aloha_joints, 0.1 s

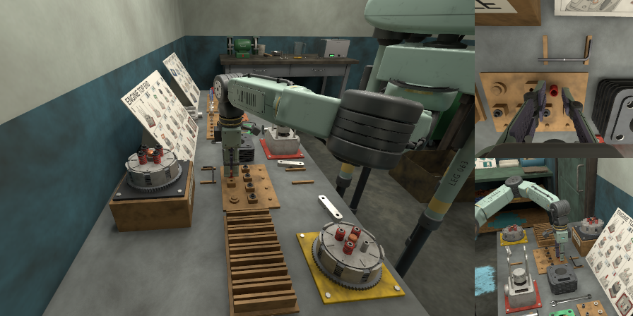R joints -9 105 88 114 -105 -85 -68, 520 -337 45, 0 -1 -100, -59 -81 1, 28. Torso joints 596. Base. Camera 903 116 431, -58 -64 -51, -75 67 1
[-0.166, 1.837, 1.540, 1.984, -1.829, -1.484, -1.179, 0.23, 0.596, 0.000, 0.000, 0.000]

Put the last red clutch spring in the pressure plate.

[-0.164, 1.841, 1.541, 1.988, -1.824, -1.484, -1.185, 0.08, 0.596, 0.000, 0.000, 0.000]
